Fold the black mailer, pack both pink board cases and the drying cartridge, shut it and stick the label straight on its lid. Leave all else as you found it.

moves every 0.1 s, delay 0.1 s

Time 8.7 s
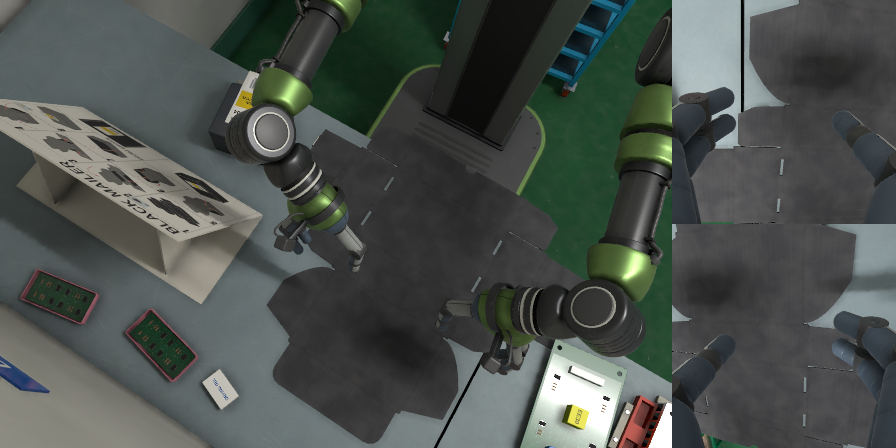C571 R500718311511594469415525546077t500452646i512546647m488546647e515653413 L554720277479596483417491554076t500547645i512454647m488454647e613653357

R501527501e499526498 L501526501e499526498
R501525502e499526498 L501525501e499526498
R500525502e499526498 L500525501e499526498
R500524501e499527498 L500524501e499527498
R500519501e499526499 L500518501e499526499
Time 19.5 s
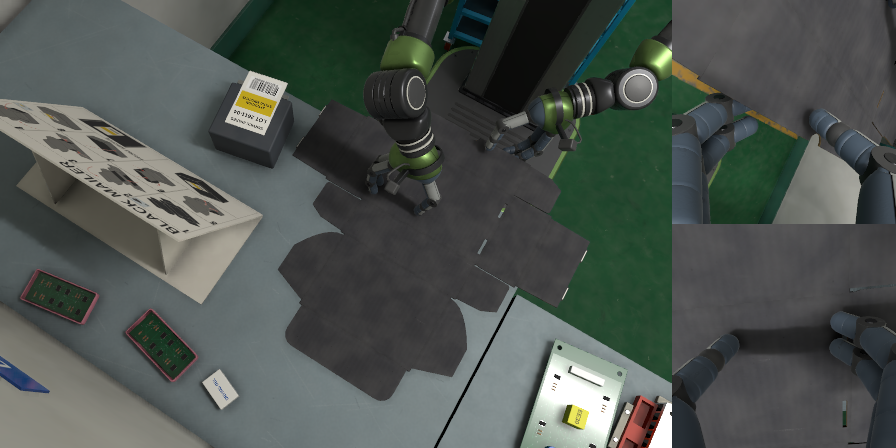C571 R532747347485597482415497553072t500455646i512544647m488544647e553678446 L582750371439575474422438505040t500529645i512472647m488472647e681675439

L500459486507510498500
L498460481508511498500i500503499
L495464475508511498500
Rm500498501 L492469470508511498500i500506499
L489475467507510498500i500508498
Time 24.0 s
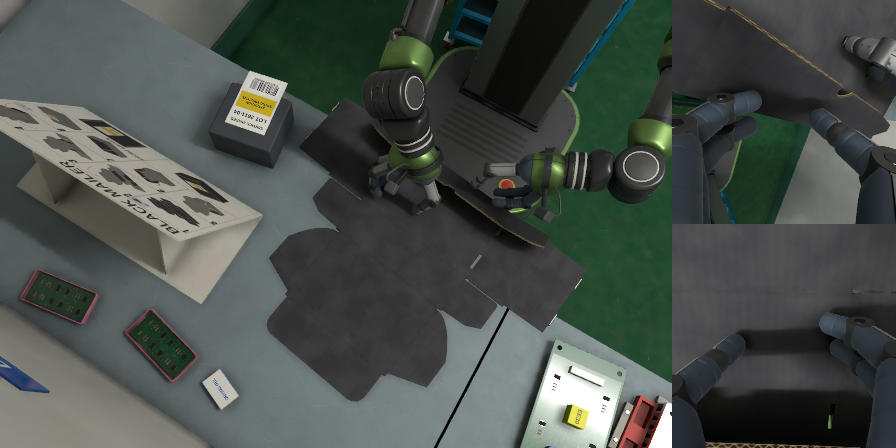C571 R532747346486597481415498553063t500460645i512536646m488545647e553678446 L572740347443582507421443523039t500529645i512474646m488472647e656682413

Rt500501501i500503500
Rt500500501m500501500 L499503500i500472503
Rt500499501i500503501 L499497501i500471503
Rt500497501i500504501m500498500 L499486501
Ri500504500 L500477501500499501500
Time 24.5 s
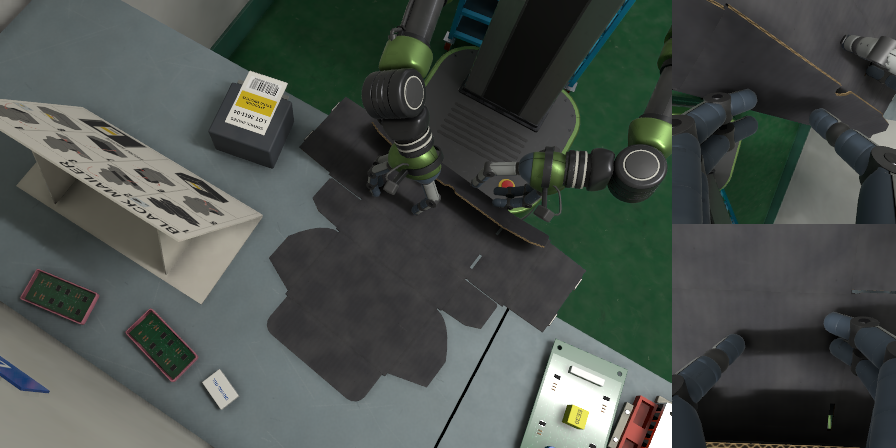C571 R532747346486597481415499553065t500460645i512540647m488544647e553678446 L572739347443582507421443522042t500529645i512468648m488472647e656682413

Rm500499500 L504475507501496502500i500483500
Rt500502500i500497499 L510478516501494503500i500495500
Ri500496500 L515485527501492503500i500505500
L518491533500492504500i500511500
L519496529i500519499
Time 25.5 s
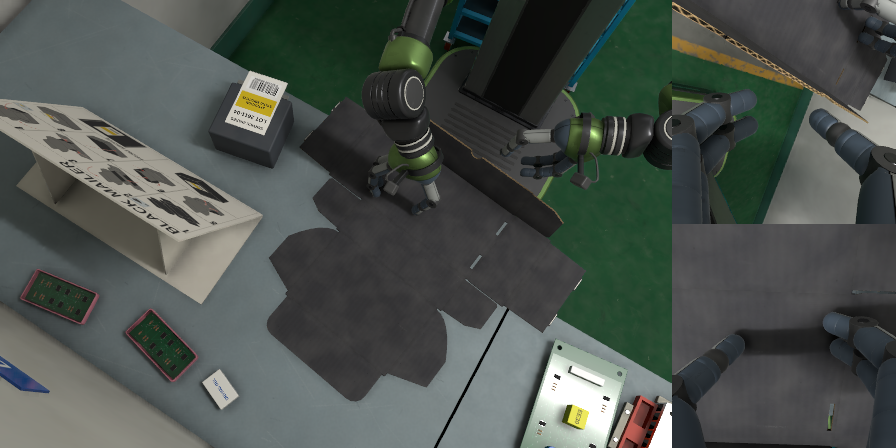C571 R532747346486597481415498553064t500460645i512538647m488544647e553678446 L585731358439579509424439521040t500529645i512471647m488472647e662680429

L537504491504525498500
L535503492504525498500
L526502494503518499500
hold
hold
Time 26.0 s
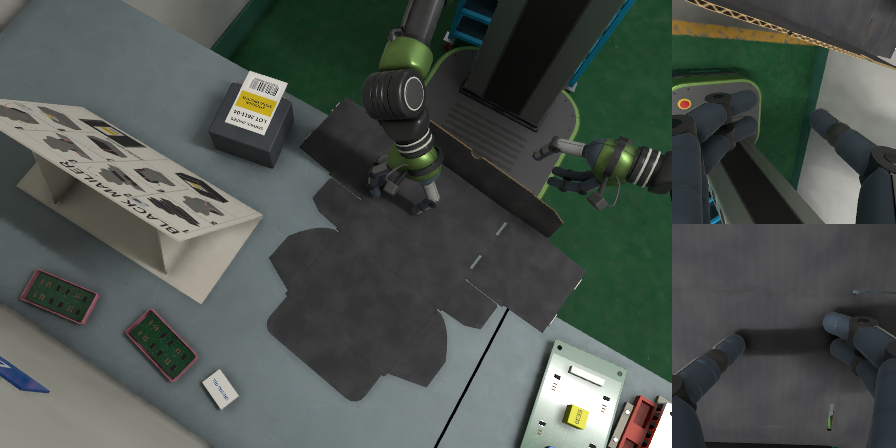C571 R532747346486597481415498553064t500460644i512538647m488545646e553678446 L598732355446578530432438540040t500529645i512471647m488472647e656682415

L501499500500502499500
hold
hold
R500498504 L487500504498493500500
R501491503 L474500507496486501500
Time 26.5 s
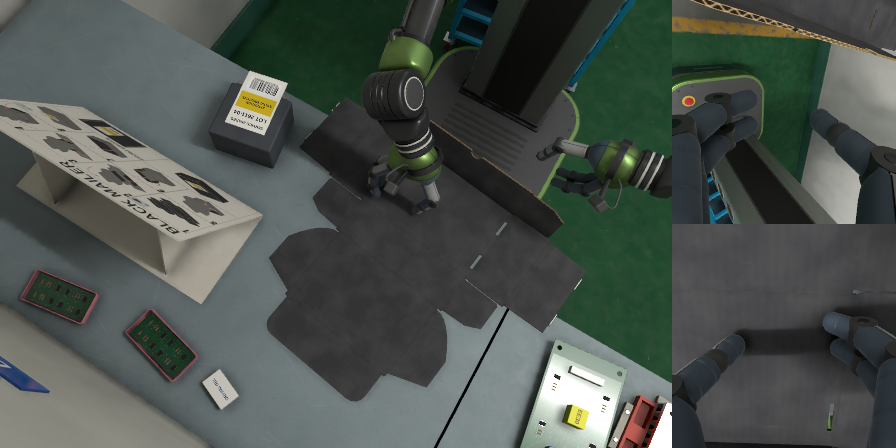C571 R532747346486597481415498553064t500460644i512538647m488545646e553678446 L599732355447579532433438541040t500529645i512471647m488472647e656682413

R507490497502503502500t500496501i500505500 L463501510495481501500
R514491489501506502500t500494501i500506500m500501500 L461500511494479502500
R521495481501510502500 L463499511494480502500
R524499478501511502500t500498500 L468499508495482502500
R519504482501509501500 L474496500
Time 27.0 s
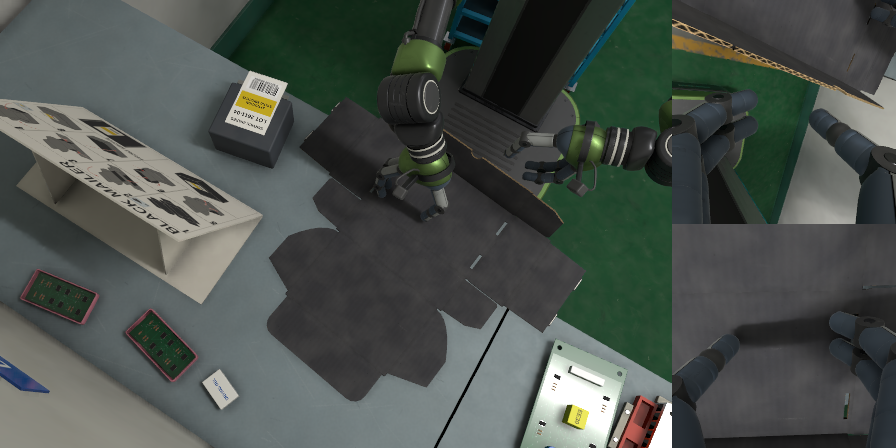C571 R536745343483597485420495559071t500455646i512543647m488544647e555678445 L584732358441580513425440527040t500529645i512471647m488472647e660681424

R511509490 L479493490
R504514497 L480490480500500500500
R501515500 L479491474501504499500
R499514502t500498500 L478495472501507498500
L478502473501508497500
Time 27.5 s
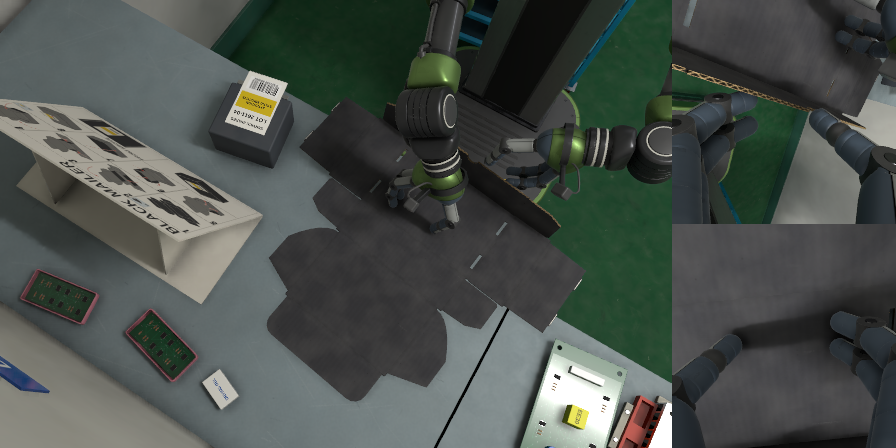C571 R541747339482597485423496564069t500458645i512544647m488544647e555677441 L575729352440580509424440524040t500529645i512471647m488472647e660682421

Rt500496501m500499500 L481510476500508497500i500502499
Rt500496501 L484516480499508497500
Rt500495502 L488522485499506498500
R499512502502501502500 L492524491499504499500i500502500
Rt500494502m500499501 L496521496
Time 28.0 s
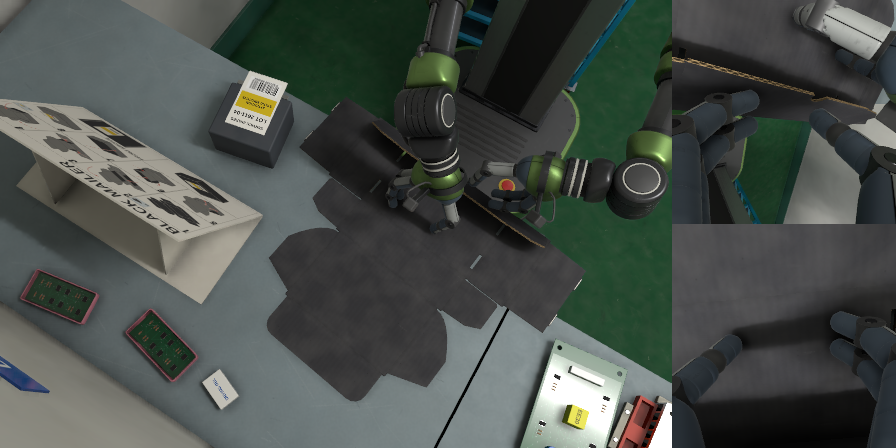C571 R541747339483597484423497564069t500458645i512544647m488544646e555677441 L569734344444582515425443532039t500529645i512473646m488472647e652682405

Rt500493501 L498516499i500498502
Rt500492501 L498512499i500494503
Li500490505
Rt500491501 L497508499i500487506
Li500484506
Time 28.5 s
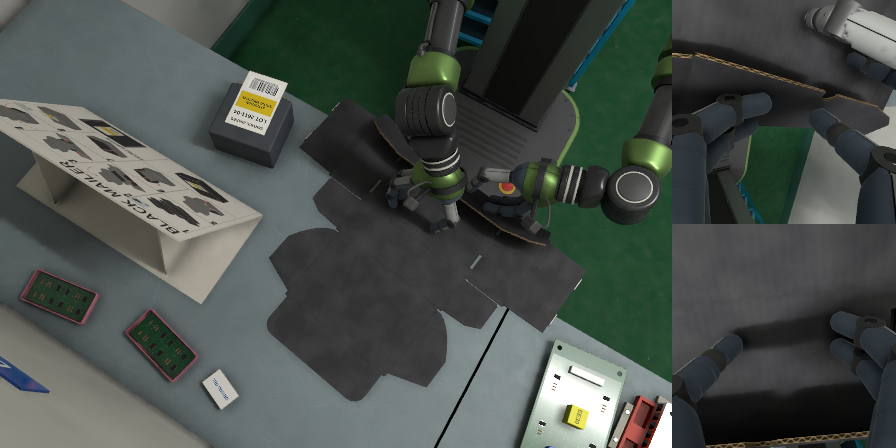C571 R541747339482597484423497564069t500458645i512544647m488544647e555677441 L569738343445582514425443534035t500529645i512482643m488472647e651681403

Rt500490501 L497507499i500482506
Rt500490501m500499501 L497508499i500479506
Rt500489501 Li500477506
L497508499i500475506
Rt500489501 Li500473506
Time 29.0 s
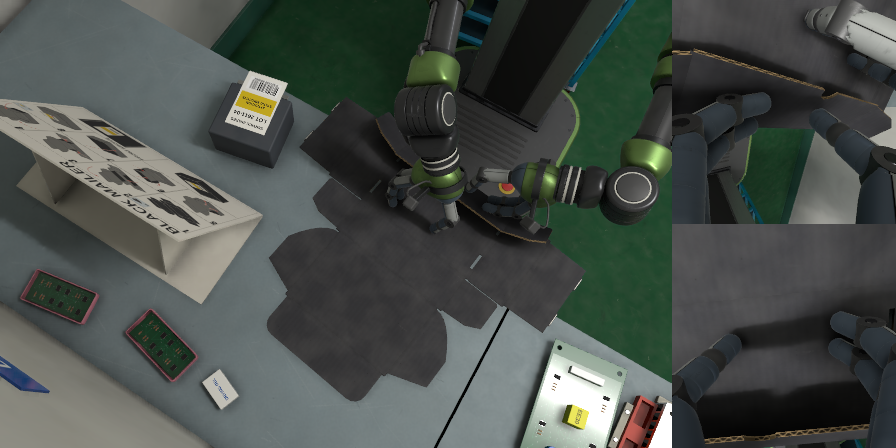C571 R540747339482597484423496564070t500457646i512544647m488543647e555677441 L569738343445582514425443534035t500529645i512481643m488472647e651681403

L497508499i500472506
Rt500489500 L498509499i500470506
Rm500501500 L498509498i500469506
Rt500488500 Li500467505
L498510498i500466505
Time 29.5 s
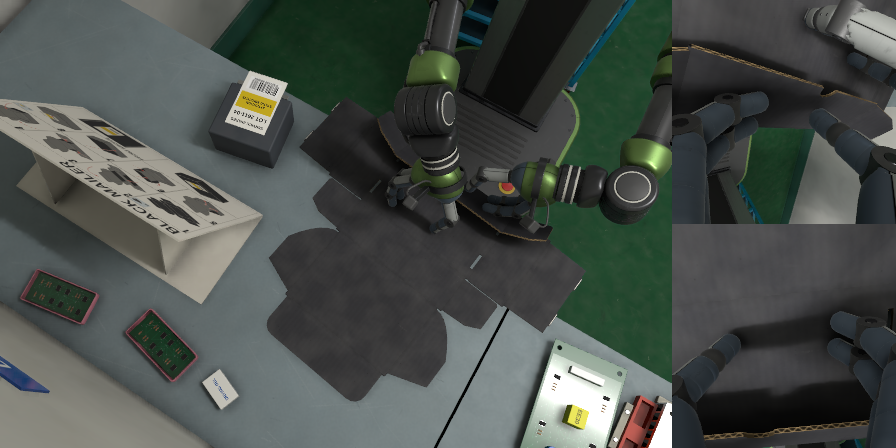C571 R540747339482597484423496564070t500456646i512544647m488543647e555677441 L569739344445582514425443534036t500529645i512480644m488472647e651681403

Rm500502500 Li500465505
Rt500488500 L498511498i500464504
Li500463504
Rt500487500m500503500 Li500462504
L498512498i500461503
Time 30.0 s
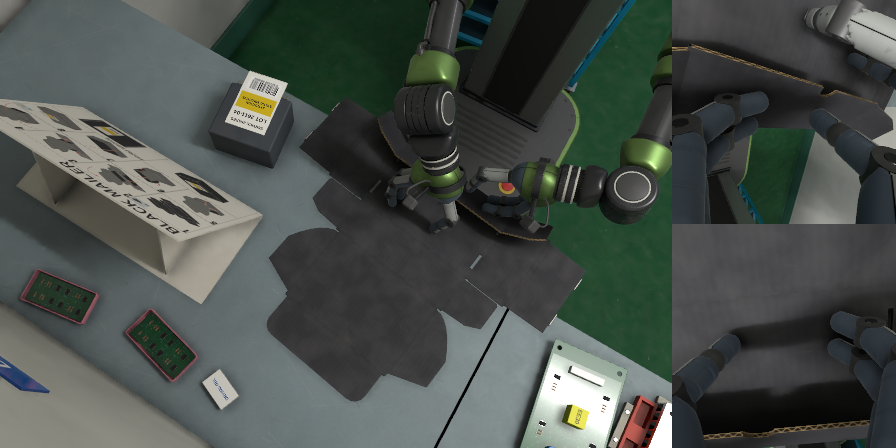C571 R540747339482597484423497564070t500456646i512544647m488543647e555677441 L569739344444582514425443534036t500529645i512480644m488472647e651681403

Li500460503
Rm500503500 Li500459503
L498512498i500457503
Rt500487499m500503500 Li500456502
Rt500486499m500503500 L498513498i500455502
R500513500
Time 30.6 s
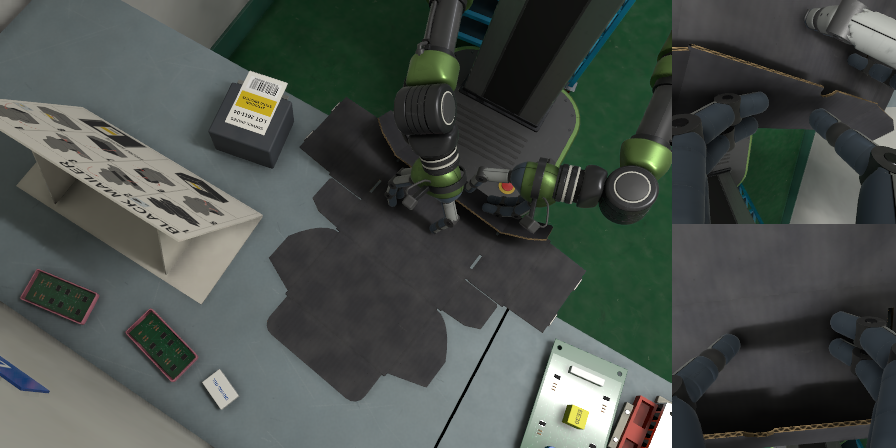C571 R540747339482597484424497564071t500455646i512544647m488544646e555677441 L569739344444582514425443534036t500529645i512480644m488472647e651681403

Li500454502
Rt500489500 L498513498i500453501
Rt500490500 Li500452501
L498508498i500451501
Rt500491501 L499502498i500451501
L499492498i500451501
Rt500492501 L501483499502499500500
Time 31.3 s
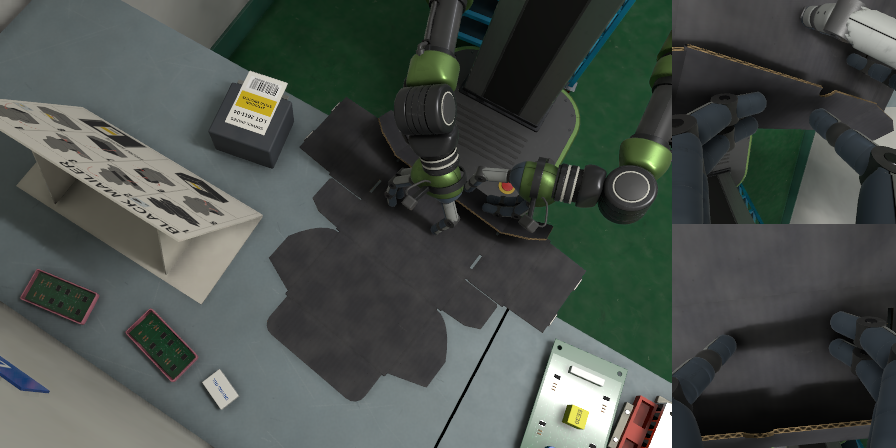C571 R540747339482597484424497565074t500453645i512544647m488544646e555677441 L568738344444582514425443534037t500529645i512477644m488472647e651681403

Rm500503501 L505480503502497501500
Rt500492500 L511482510502494502500i500470497
Rt500492500 L517488518502492503500i500488498
Rt500492500 L520492524501492503500i500503501
L520496524501493503500i500511502
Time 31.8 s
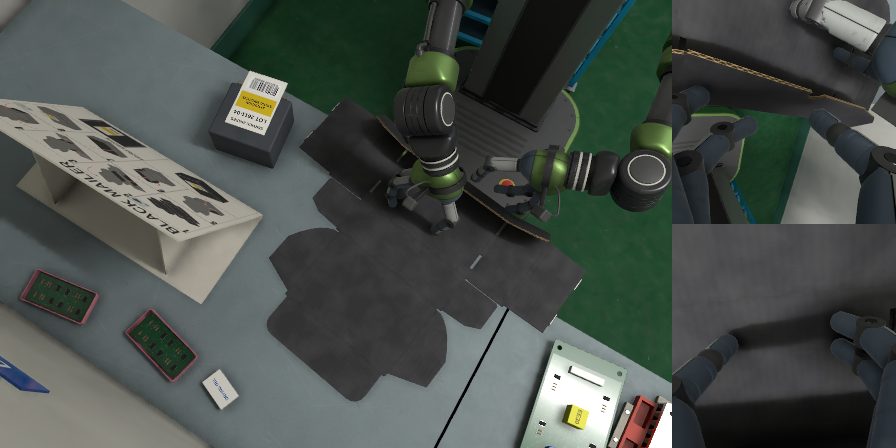C571 R540747339483597484423497564073t500454646i512544647m488545647e555677441 L571731347443581513424442529058t500529645i512435645m488472647e654682410

Rt500492500 L520498520499496503500i500528502
Rm500501501 L522501509497502503500i500530501
L526503499494508503500i500525500
Rm500501500 L530504491492513503500i500514499
L533505487490516503500
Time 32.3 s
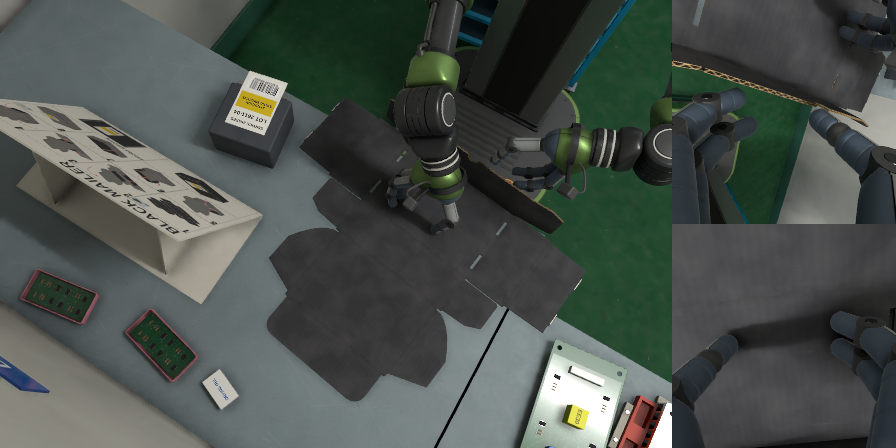C571 R540747339482597485424496564073t500454645i512544647m488545647e555677441 L581730353439579509427440531042t500529645i512468647m488472647e659682420

Rm500500501 L535505486488518503500
Rt500493501m500500501 L536504485488519503500
Rm500499501 L537504486488519503500
L535504486488518503500
L525504490492514502500
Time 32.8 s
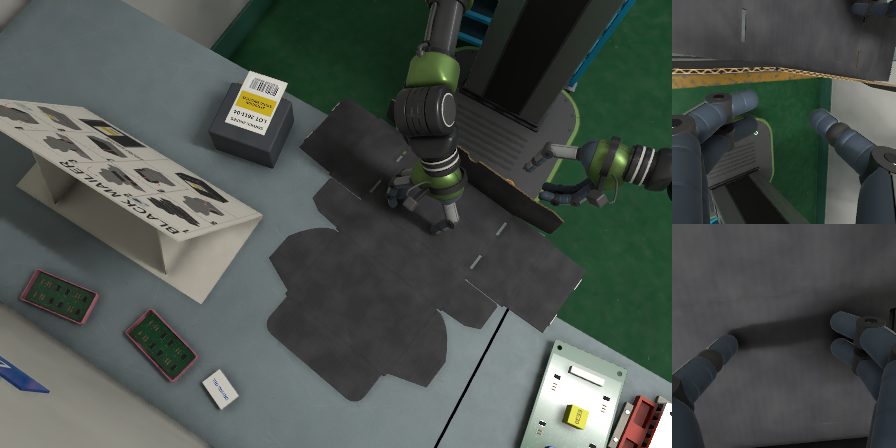C571 R540747339482597484424496564073t500454645i512544647m488545647e555677441 L594732348438577511439443555040t500529645i512472647m488472647e657682415

hold
Rt500494501m500498500
hold
L500500499
Rm500497500 L500500499500500500500
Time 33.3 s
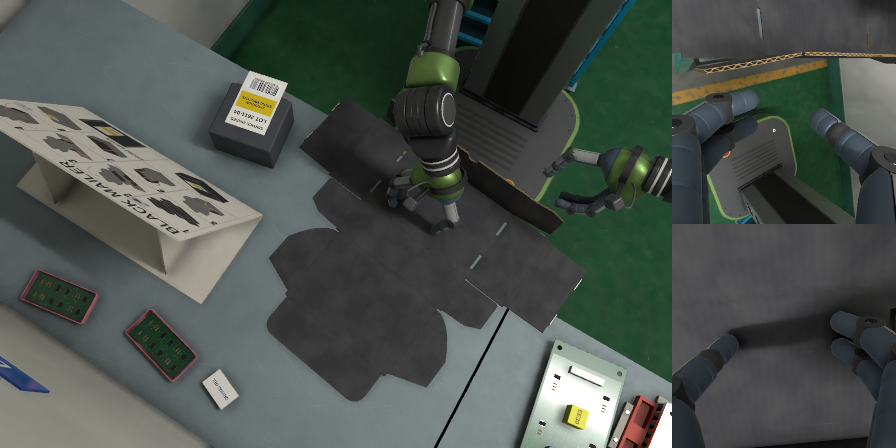C571 R540747339483597484423497564073t500455646i512544647m488546647e555677441 L600732346438577513447446566040t500529645i512472647m488472647e656682411

L498500492
L494499480500501502500
L489497469501502503500
Rm500496500 L484496466502503503500
L481497468503503501500
